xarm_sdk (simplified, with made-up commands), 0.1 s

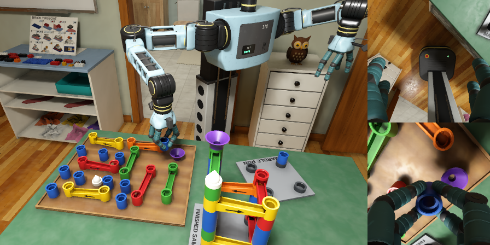R 241 -525 111, 0 0 -100, -2 100 0, 6, tips 19 -10 130, 19 12 130, -19 11 130, -19 -11 130. L 423 102 305, 0 0 -100, 0 -100 0, 112, tips 19 66 131, 19 -66 131, -19 -66 131, -19 66 131. Base. Camera 867 -847 661, -70 45 -55, 54 84 1
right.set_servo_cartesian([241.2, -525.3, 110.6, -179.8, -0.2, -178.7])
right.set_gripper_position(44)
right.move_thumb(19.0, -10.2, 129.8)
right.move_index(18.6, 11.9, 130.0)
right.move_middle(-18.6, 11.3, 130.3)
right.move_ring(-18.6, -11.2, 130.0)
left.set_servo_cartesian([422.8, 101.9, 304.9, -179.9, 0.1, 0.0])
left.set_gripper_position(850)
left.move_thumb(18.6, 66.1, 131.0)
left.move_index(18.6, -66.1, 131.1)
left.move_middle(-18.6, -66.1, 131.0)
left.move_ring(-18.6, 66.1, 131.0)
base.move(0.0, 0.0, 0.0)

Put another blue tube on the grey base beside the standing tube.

right.set_servo_cartesian([286.4, -468.5, 111.7, -180.1, 0.2, -179.7])
right.set_gripper_position(0)
right.move_thumb(18.8, -0.1, 125.1)
right.move_index(18.6, -4.0, 122.8)
right.move_middle(-18.6, -6.1, 122.1)
right.move_ring(-18.6, 5.5, 121.8)
left.set_servo_cartesian([423.3, 101.6, 304.8, -180.0, 0.1, 0.0])
